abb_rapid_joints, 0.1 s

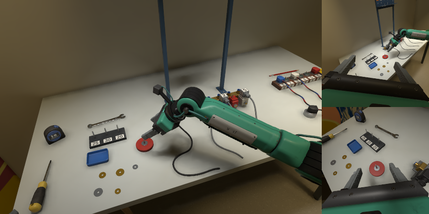R joints 58 4 -47 69 -132 63 -6, 780 90 107, 47 55 -69, 77 -64 0, 77. L joints 15 39 38 118 92 -83 133, 516 445 326, 76 -62 -21, -65 -66 -37, 110. Torso joints 548. Camera 236 199 639, 75 -22 -63, -35 -93 -9
T_ROB_R: MoveAbsJ [57.9,4.1,-47.2,69.4,-132.3,62.7,-6.4], vmax, fine, tool0;
T_ROB_R: g_MoveTo 77.5;
T_ROB_L: MoveAbsJ [14.9,39.3,37.8,118.2,92.0,-83.1,133.4], vmax, fine, tool0;
T_ROB_L: g_MoveTo 110.0;
Set_torso [547.5];

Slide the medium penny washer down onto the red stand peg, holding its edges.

T_ROB_R: MoveAbsJ [58.1,6.0,-46.7,73.4,-131.5,65.4,-4.9], vmax, fine, tool0;
T_ROB_L: MoveAbsJ [14.9,39.3,37.8,118.1,92.0,-83.2,133.4], vmax, fine, tool0;
